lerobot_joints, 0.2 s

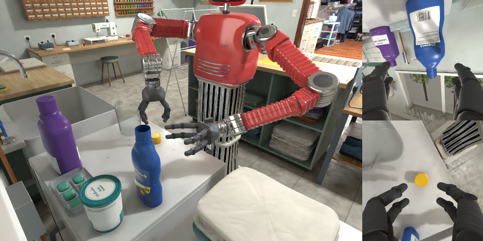R joints 102 0 -115 68 109 -72 -86, 549 46 122, 0 0 -100, -85 53 0, 61, tips 18 -39 147, 18 38 147, -18 38 147, -18 -38 147. L joints 50 62 -77 102 114 31 -145, 648 287 175, 95 -32 4, 31 93 17, 126, tips 18 74 147, 18 -74 147, -18 -74 147, -18 74 147. Torso joints 489. Camera 1074 732 582, -62 -62 -48, -71 71 0
{"right_j1.pos": 101.8, "right_j2.pos": 0.5, "right_j3.pos": -114.8, "right_j4.pos": 68.5, "right_j5.pos": 109.2, "right_j6.pos": -71.6, "right_j7.pos": -85.6, "right_grip.pos": 48, "right_thumb_x.pos": 18.4, "right_thumb_y.pos": -38.7, "right_thumb_z.pos": 146.8, "right_index_x.pos": 18.4, "right_index_y.pos": 38.3, "right_index_z.pos": 146.9, "right_middle_x.pos": -18.4, "right_middle_y.pos": 38.3, "right_middle_z.pos": 146.9, "right_ring_x.pos": -18.4, "right_ring_y.pos": -38.3, "right_ring_z.pos": 146.9, "left_j1.pos": 50.4, "left_j2.pos": 62.4, "left_j3.pos": -76.6, "left_j4.pos": 101.7, "left_j5.pos": 114.4, "left_j6.pos": 30.6, "left_j7.pos": -144.8, "left_grip.pos": 100, "left_thumb_x.pos": 18.4, "left_thumb_y.pos": 74.0, "left_thumb_z.pos": 146.6, "left_index_x.pos": 18.4, "left_index_y.pos": -74.0, "left_index_z.pos": 146.6, "left_middle_x.pos": -18.4, "left_middle_y.pos": -74.0, "left_middle_z.pos": 146.6, "left_ring_x.pos": -18.4, "left_ring_y.pos": 74.0, "left_ring_z.pos": 146.6, "t1.pos": 489.0}

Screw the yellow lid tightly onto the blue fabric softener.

{"right_j1.pos": 100.6, "right_j2.pos": 0.2, "right_j3.pos": -115.6, "right_j4.pos": 68.2, "right_j5.pos": 108.5, "right_j6.pos": -70.3, "right_j7.pos": -85.5, "right_grip.pos": 49, "right_thumb_x.pos": 18.4, "right_thumb_y.pos": -39.7, "right_thumb_z.pos": 147.0, "right_index_x.pos": 18.4, "right_index_y.pos": 38.3, "right_index_z.pos": 146.8, "right_middle_x.pos": -18.4, "right_middle_y.pos": 38.3, "right_middle_z.pos": 146.8, "right_ring_x.pos": -18.4, "right_ring_y.pos": -38.3, "right_ring_z.pos": 146.8, "left_j1.pos": 49.4, "left_j2.pos": 59.6, "left_j3.pos": -76.9, "left_j4.pos": 101.4, "left_j5.pos": 124.7, "left_j6.pos": 36.9, "left_j7.pos": -149.9, "left_grip.pos": 100, "left_thumb_x.pos": 18.4, "left_thumb_y.pos": 74.0, "left_thumb_z.pos": 146.6, "left_index_x.pos": 18.4, "left_index_y.pos": -74.1, "left_index_z.pos": 146.5, "left_middle_x.pos": -18.4, "left_middle_y.pos": -74.1, "left_middle_z.pos": 146.5, "left_ring_x.pos": -18.4, "left_ring_y.pos": 74.1, "left_ring_z.pos": 146.5, "t1.pos": 489.6}
